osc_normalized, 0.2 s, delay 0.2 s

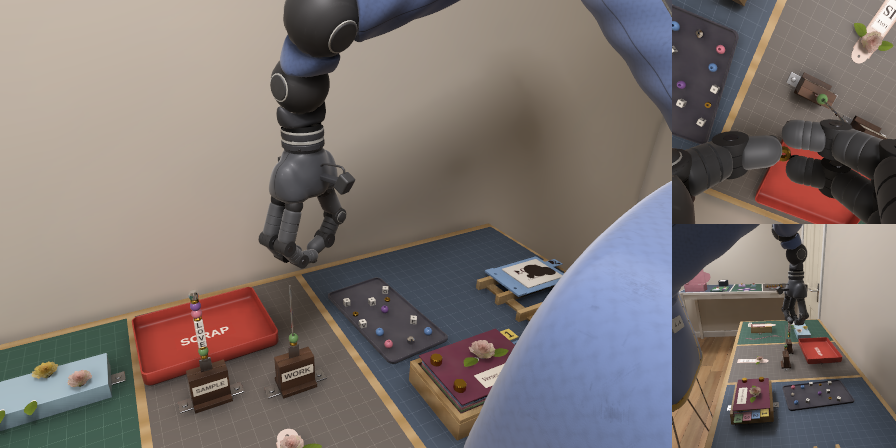R 564 63 221, 0 -1 -100, -32 95 -1, 1, tips 0 -13 159, 15 8 159, -15 13 161. Camera -29 330 609, 78 -42 -46, -48 -88 -1

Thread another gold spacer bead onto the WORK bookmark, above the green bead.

[-0.059, 0.095, 0.005, -0.005, 0.002, 0.005, 1.00, 0.000, 0.000, 0.000, 0.000, 0.000, 0.000, 0.000, 0.000, 0.000]
